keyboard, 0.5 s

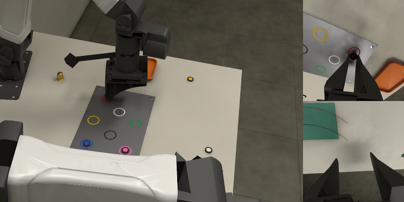R 37 676 308, -5 100 6, 1 -6 100, 75. L -48 778 822, 1 100 0, -2 0 100, 17. Camera 804, 6 70 72, 100 -8 0

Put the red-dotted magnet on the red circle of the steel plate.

L> a4 f10 w2 j1 z13
